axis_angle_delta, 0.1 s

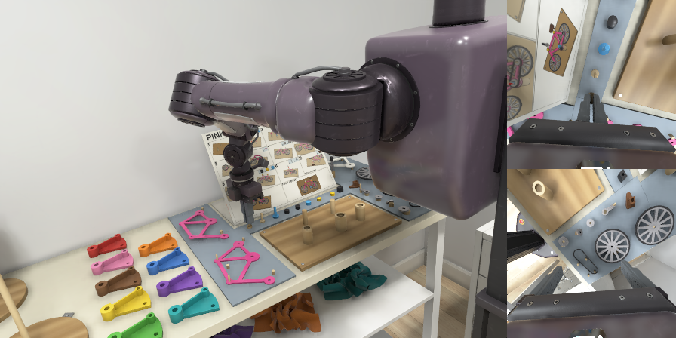R 360 -294 944, -1 1 -100, 84 -55 -1, 110. L 554 157 839, 0 0 -100, -99 -13 0, 5. Base. Camera -305 587 1376, 81 -44 -37, -52 -84 -13

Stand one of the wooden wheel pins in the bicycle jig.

right position: 0.0 0.0 0.0
left position: 0.0 0.0 1.2; gripper: 0.0
base: 0.0 0.0 0.0
